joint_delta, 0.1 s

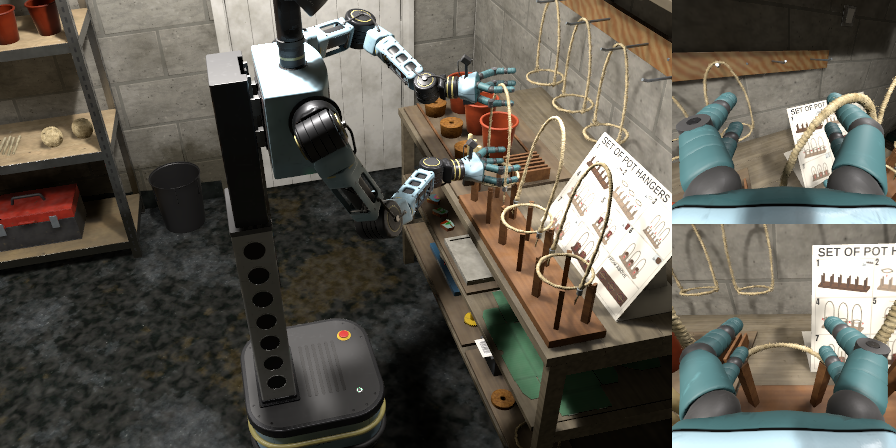R joints 22 4 -54 77 113 50 0, 613 -3 909, 100 0 -6, 0 -100 -1, 84, tips 18 -50 131, 19 50 131, -19 50 131, -19 -51 131. L joints 89 42 -107 110 -29 -48 -155, 623 45 1118, 90 -43 7, -43 -90 -3, 94, tips 19 53 132, 19 -57 131, -19 -57 131, -19 57 131. Torso joints 722. Base. Camera -102 -1537 1931, 12 80 -59, 98 -19 -7

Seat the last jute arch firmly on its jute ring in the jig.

R500501494489481502521501t500500500i500500500m500500500r500501500 L498505502511512497505502t502502499i500500500m500500500r500499500 B500500500
